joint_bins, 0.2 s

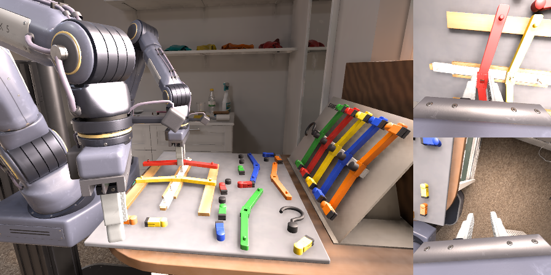R joints 33 8 10 94 -21 72 -37, 382 -429 984, 0 0 -100, 34 -94 0, 34. L joints -32 28 0 114 -26 54 50, 359 60 887, 0 8 -100, 0 -100 -8, 21. Torso joints 447. Base. Camera 544 -708 1190, -12 95 -27, 99 12 -2

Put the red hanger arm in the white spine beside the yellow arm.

128 128 128 128 128 128 128 78 131 128 129 129 130 126 125 0 128 128 128 128
